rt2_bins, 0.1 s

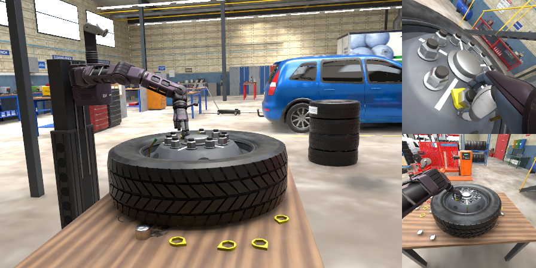R 645 -309 221, 0 0 -100, 32 -95 0, 37, tips 13 15 104, 21 64 105, 6 65 105, -9 36 47, -18 35 43. Base. Camera 1026 -1646 463, -22 96 -17, 98 22 -3

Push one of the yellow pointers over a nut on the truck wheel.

0 127 128 129 128 128 128 182 128 123 129 129 130 129 128 130 129 128 128 128 128 128 128 128 128 128
